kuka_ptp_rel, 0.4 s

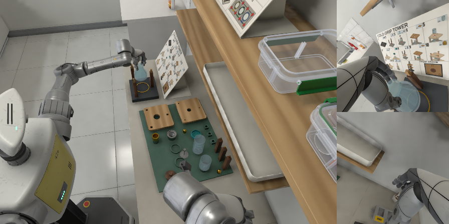R joints 93 58 -48 87 -106 96 -135, 658 -170 528, 0 0 -100, 100 0 0, 104, tips 9 -10 133, 25 112 135, 7 113 135, -11 113 131. L joints -28 67 36 105 44 -78 51, 346 809 228, -2 1 -100, -52 -86 0, 41, tips 14 -22 134, 26 -78 136, 7 -80 135, -11 -46 60. Torso joints 796. Base. Camera 510 -342 1200, 1 62 -78, 100 -1 0

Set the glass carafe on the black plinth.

L: PTP_REL {A1 2.01, A2 -4.37, A3 -6.56, A4 -2.87, A5 -5.60, A6 5.62, A7 0.43}
L: GRIP(25.8)
